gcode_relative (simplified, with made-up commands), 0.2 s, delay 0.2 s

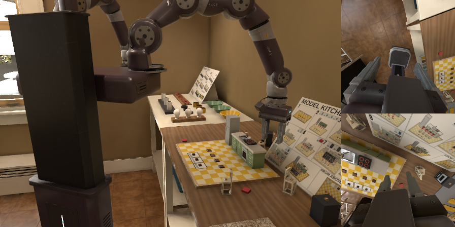R 209 -603 156, 1 1 -100, -44 -90 -1, 45. L 452 98 256, 0 0 -100, 0 -100 0, 94. Base. Camera -684 -540 493, 90 33 -28, 34 -94 -2

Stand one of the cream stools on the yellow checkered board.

T1 G91 G1 X-16.2 Y-11.8 Z0.0 A-0.2 B0.4 C15.0 S44.9
